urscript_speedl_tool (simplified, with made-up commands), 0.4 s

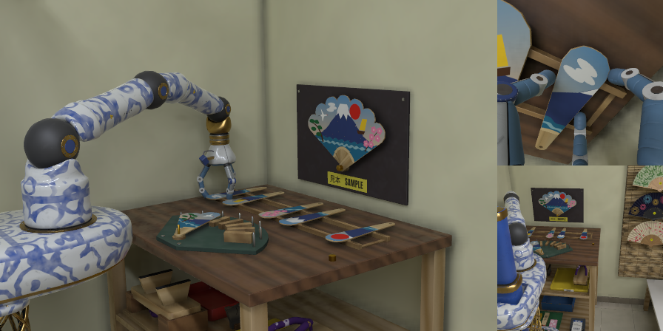R -93 454 1920, 1 100 -2, -52 2 86, 74, tips 0 -42 146, 40 23 146, -40 23 146. Base. Camera 473, -1 19 98, 100 3 0

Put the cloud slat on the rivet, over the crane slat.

speedl(in_tool([0.000, 0.000, 0.000, 0.00, 0.00, 0.00]), a=5)
rq_move(132)
set_thumb([0.000, 0.020, 0.000])
set_index([0.000, 0.000, 0.000])
set_middle([0.000, 0.000, 0.000])
set_base([0.000, 0.000, 0.000])
